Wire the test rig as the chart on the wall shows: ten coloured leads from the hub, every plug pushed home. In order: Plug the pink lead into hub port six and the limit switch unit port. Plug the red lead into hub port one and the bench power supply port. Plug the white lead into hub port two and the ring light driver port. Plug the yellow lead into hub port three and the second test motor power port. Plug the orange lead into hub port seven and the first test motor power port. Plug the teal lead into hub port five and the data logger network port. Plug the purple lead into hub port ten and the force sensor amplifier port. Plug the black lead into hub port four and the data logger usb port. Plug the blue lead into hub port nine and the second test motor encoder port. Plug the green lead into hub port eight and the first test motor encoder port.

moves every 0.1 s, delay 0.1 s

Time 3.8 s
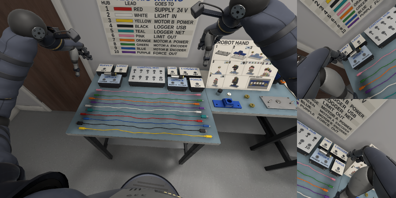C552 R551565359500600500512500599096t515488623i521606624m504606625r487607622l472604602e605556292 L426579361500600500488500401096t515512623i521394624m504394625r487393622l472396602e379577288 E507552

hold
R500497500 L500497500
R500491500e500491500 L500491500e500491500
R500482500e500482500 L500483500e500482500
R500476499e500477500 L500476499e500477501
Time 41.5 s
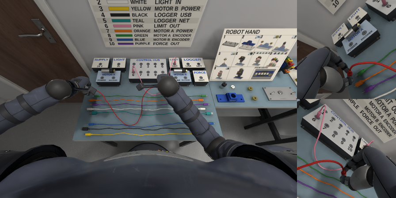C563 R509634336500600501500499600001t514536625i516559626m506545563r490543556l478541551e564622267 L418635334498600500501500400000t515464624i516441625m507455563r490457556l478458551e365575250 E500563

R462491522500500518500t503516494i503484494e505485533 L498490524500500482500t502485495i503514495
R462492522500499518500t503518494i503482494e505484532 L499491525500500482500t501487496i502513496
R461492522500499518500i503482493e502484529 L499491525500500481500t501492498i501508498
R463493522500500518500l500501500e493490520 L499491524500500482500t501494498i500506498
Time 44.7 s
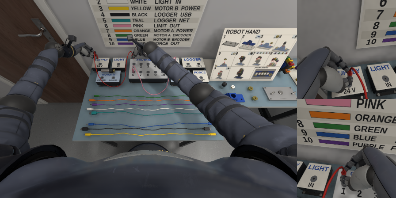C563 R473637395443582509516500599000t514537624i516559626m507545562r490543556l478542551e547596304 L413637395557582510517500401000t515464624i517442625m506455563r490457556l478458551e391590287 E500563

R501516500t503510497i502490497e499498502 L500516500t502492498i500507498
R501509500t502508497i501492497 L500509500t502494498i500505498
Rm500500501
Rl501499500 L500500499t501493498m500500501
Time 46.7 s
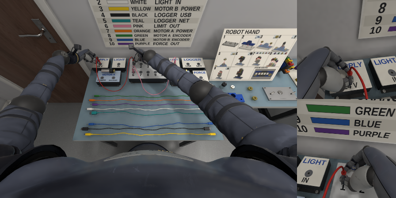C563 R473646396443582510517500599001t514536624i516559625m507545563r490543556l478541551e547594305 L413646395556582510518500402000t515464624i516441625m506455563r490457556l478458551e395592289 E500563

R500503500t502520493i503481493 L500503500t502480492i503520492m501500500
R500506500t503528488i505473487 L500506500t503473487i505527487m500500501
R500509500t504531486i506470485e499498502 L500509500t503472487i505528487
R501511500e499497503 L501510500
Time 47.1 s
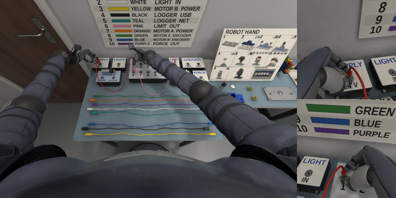C563 R473647396443582510517499599000t514537624i516559625m507545563r490543556l478541551e546594306 L413647396556582511518501402000t515462623i516441625m507455563r490457556l478458551e395593289 E500563

R501512501e499497502 L501511500499500500500m500499499
R501513501m500500499l500501500e498498502 L500512501t503474488i504528486
L500512501
hold
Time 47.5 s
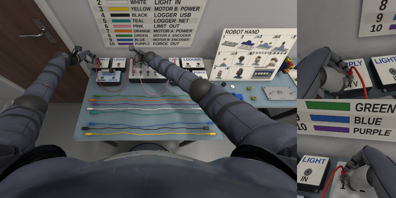C563 R473648396443581510517499599000t515537624i516558625m507545563r490543556l478542551e546593307 L413649396557582511518501402000t515462623i517442625m506455563r490457556l478458551e396593291 E500563

R500509500
hold
hold
R500505501 L501505500
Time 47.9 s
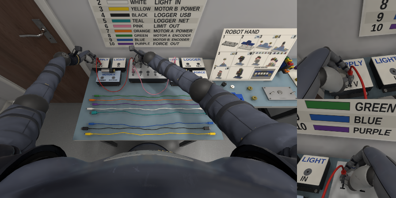C563 R473648396443581511517499599000t515538624i516559625m507545562r490543556l478542551e546593307 L413649396557582511518501402000t515462623i517442625m506454562r490457556l478458551e396593291 E500563

R500501501 L501501500
R500499501 L501499500
R500497500 L501498500
L501498500
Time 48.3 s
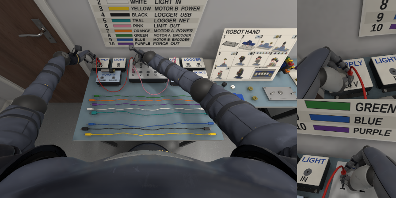C563 R473648395444582510517500599000t514537624i516558625m507545562r490543556l478542551e548593306 L413648395556582510518500402000t515462623i517442625m506454562r490457556l478458551e396593289 E500563

Rt503523490i504477490 Lt503481492i503522491
Rt503525489i504476489 Lt503489496i502514495r500499499
Rt504528487i505473487 Lt503488496
Rt505530486i505470485 Lt503485494i500518492
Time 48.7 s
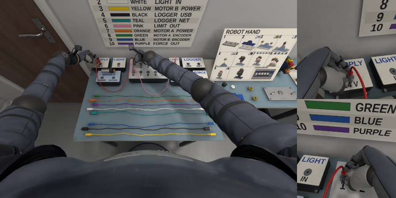C563 R473648395444582510517500599000t514537624i517559625m507545562r490543556l478542551e548593306 L413648395556582510518500402000t515463623i518441625m506454562r490457556l478458551e396593289 E500563

Rt503519493i502481493 Lt502489497i501512496
Rt501503499i501497499 Lt501498500i501502500
Rt500499500i500501500 Lt501501500i501498500
Rt501497500i501502500 Lt501502500i501497500
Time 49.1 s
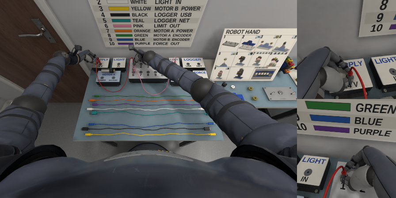C563 R473647395443582510517500599002t513536624i516560626m507545562r490543556l478542551e548593306 L413648395556582510518500402002t514464624i518440626m506454562r490457555l478458551e396593289 E500563

Rt501497500i500503500 Lt501503500i501497500
Rt501494500i500505500m500500502r500499501l500499501 Lt501503500i501496500
Ri499504500m500497504r500497503l500500503 Li500498500
Rt501496500i499501500m500499506r500498506l500499504 Lt500503500i499499500m500501505r500502503l500501501
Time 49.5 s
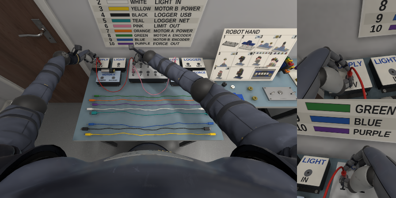C563 R473647395443582510517500599009t514530624i516565626m507543565r490541558l478542553e548592306 L413648395556582510518500402007t515468624i519436626m506455562r490457555l478458551e395593289 E500563

Rm500500506r500499504l501498506 Li497500500m500502507r500504505l501502505
Rm500501507r500500503 Lt500503501m500502507r500501505l500501504
R502496499r500500502l500499502 L499497499i498500500m500501507r500501503l500501503
R506486499m500499503r500500502l500500502 L496491499t500501500r500500502l500500502
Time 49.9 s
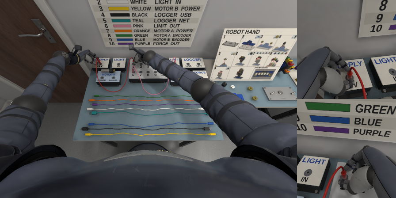C563 R473647395443582510517500599010t515529624i516564626m507544572r490540562l478540557e549593306 L413647395556582510518500402009t515471625i516436626m506457571r490459561l478460555e395592289 E500563

R509476497m499500502r500500502 L493484498i499500500m500500502r500500502
R510468494500500498500r500500502 L493478497m500499502r500500502l500500502
R512466489499500495500r500500502e525491505 L493474496500500502500r500500502
R517470480499499490500r500500502l501499501 L495471493500501505500r500500502l500500502
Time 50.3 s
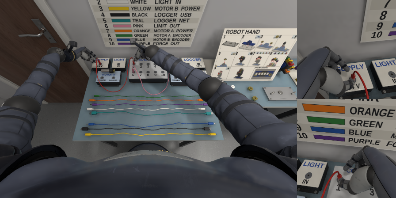C563 R478634393446584510517499599010t515529624i516564626m506544574r490540565l478540559e558591308 L410639394555583510518500402010t515471624i515435626m507456574r490459563l478460557e390590286 E500563

R524480473499498486500 L497471487499501510500r500500502e475483487
R531490470499498484500 L501479478499501514500r500500502
R536499469498498483500 L503487471499502516500l501500501
R538504468498498483500 L505496467498502517500
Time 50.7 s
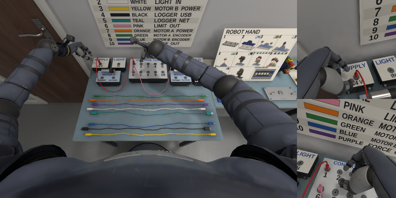C563 R491629381466594508515497599010t515529624i516564626m506544574r490540566l479539560e571589307 L409630385539592508516502401010t515471624i515435626m507456574r490459565l478460559e379583279 E500563

R538505469498498483500e530494494 L504500467499502517500
R538506470498498483500e528493494 L504504467499502517500l500501501
R538505470498498483500e526494493 L504504467498502517500
R538506469498498483500e524495492 L505505467498502517500
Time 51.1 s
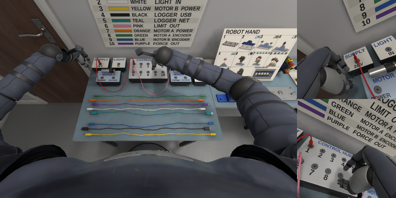C563 R508631368489599506511495599010t515529624i516564626m506544574r490540566l479539560e583587304 L410631371514599506512504401010t515471624i515435626m507456574r490459566l479461560e373580270 E500563

R538506469498499483500e523495491 L504505467498501518500
R538506469498499483500e522494491 L504505467498501518500
R538507469498498483500 L504505467498502517500
R538506470498498483500 L504506467498502517500
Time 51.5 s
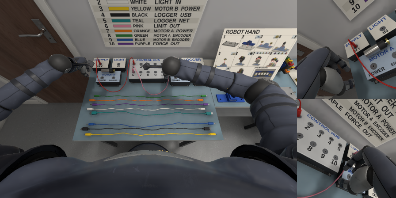C563 R525633355513599505508494600010t515529624i516564626m506544574r490540566l479539560e593585299 L411633357488599504509505401010t515471624i515435626m507456574r490459566l479461560e370579265 E500563

R538507470498499483500 L504507467499502517500
R538507470498499483500 L505508467498502517500
R538508469498498483500e518495489 L504508468498502518500
R537509470498498484500e517494489 L505509468498501518500
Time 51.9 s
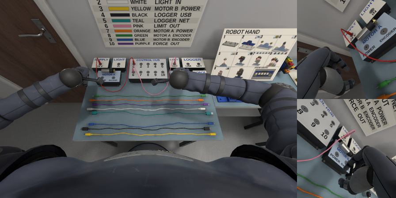C563 R543636341537593503504495600010t515529624i516564626m506544574r490540566l479539560e602583294 L411636342463593503505505400010t515471624i515435626m507456574r490459566l479461560e370581263 E500563

R537510471498499484500 L505510468499501518500
R537512470499499483500 L504512468498502517500
R536513471499499483500 L503513469498502517500
R533513473499499485500 L503513472498501516500
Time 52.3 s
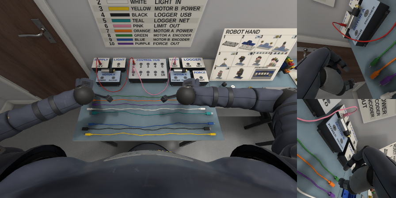C563 R559640329558581503501496600010t515529624i516564626m506544574r490540566l479539560e608583288 L412640329441580502502504400010t515471624i515435626m507456574r490459566l479461560e373587261 E500563

R529512477499499487500 L503512476499501513500
R524511481499499489500e508499492 L502511480499501509500e505508499
R520509484499499493500e507497493 L501509483499500505500e502504498
R517507487499500496500 L500507486500500502500e501503496
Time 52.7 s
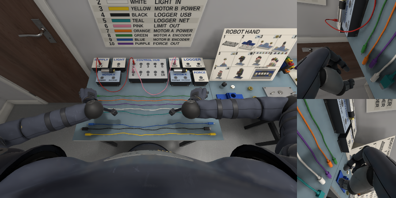C563 R571644320570571503499497600010t515529624i516564626m506544574r490540566l479539560e612582283 L413644320430571502500503400010t515471624i515435626m507456574r490459566l479461560e375591260 E500563

R513505490 L500506489500500501500e500502496
R507503494
hold
hold
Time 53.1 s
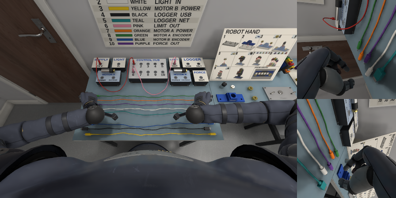C563 R574646317571570503499497600010t515529624i516564626m506544574r490540566l479539560e614581281 L413646317429571502500503400010t515471624i515435626m507456574r490459566l479461560e375591259 E500563

L500500500
R499503500500500499500 L497504500500500498500
R498511500500500495500 L489515499500500494500
R497519499500501491500 L484525499500500491500
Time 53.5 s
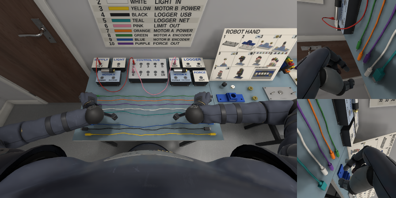C563 R574648317573568503499497600010t515529624i516564626m506544574r490540566l479539560e612583282 L411649317432573502500503400010t515471624i515435626m507456574r490459566l479461560e374590258 E500563

R496523500500501489500 L486530500500500489500
R497522500500500490500 L495527500500500490500
R499519500500500494500 L509516500500500494500
R500515499 L519506500500500497500
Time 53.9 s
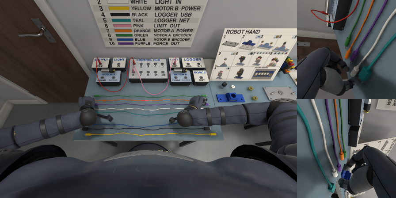C563 R573657317582558502500497600010t515529624i516564626m506544574r490540566l479539560e605591284 L411660317442582502501503400010t515471624i515435626m507456574r490459566l479461560e373589254 E500563

R500512499 L520501500
R500509500500500500500 L514500500500500502500
R500506500 L504500500500500507500
R500504500 L498501500500500512500
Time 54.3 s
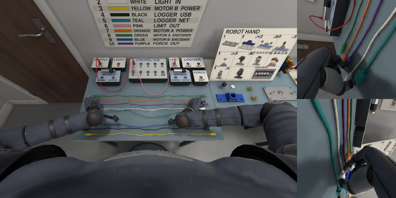C563 R573661317582557502500497600010t515529624i516564626m506544574r490540566l479539560e603593284 L415660317439579502501503400010t515471624i515435626m507456574r490459566l479461560e376594256 E500563

R500502500 L496503500500499516500e513512510
Rt501500500 L497504500500499517500
L499505501500500517500
Rt502500500 L501505500500500514500
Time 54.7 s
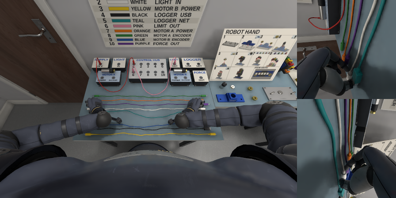C563 R573661317582557502500497600010t514529624i515564626m506544574r490540566l479539560e603593284 L413661317422563502501503400010t514471624i515436626m507456574r490459566l479461560e383600260 E500563

hold
Ri499501499 Lt502501501
hold
Rt503501500
L499501500
